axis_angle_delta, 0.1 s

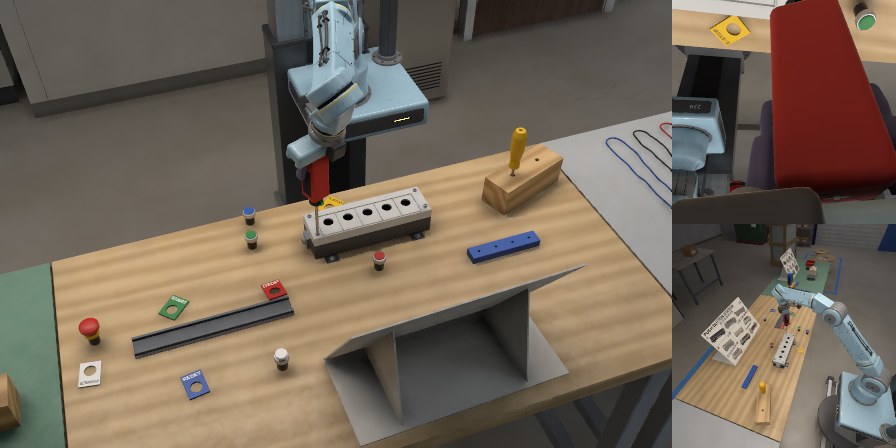R 613 -235 244, -24 -10 -96, 36 -93 0, 41. Base. Camera 1671 -550 1170, -67 22 -70, 33 95 -2

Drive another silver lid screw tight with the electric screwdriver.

position: 0.1 -0.1 -0.7; rotation: 0.46 0.87 -0.15 0.2; gripper: 3.2
base: 0.0 0.0 0.0
